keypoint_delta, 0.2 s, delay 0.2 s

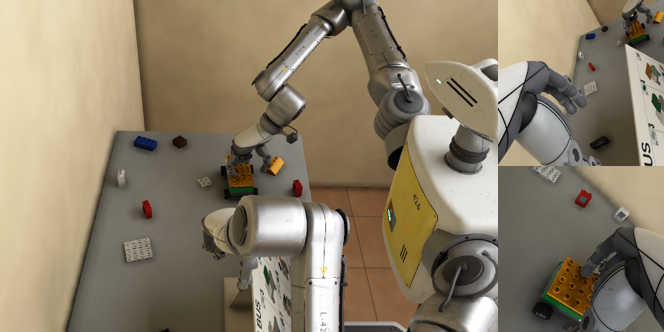R 54 998 1105, 7 100 1, -99 7 -13, 42, tips 12 11 130, 16 90 132, 7 47 79, -11 43 71. L 13 706 557, 0 100 0, 48 0 -88, 67, tips 12 -9 134, 25 -92 136, 7 -92 135, -11 -43 71. Base. Camera 1076, 4 66 75, 100 -6 0

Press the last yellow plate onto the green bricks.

R500525499505499500496500498t500499500i500502500m500499500r500500500 L501500499497500503501500495t500500500i500500500m500500500r500500500 B500500500
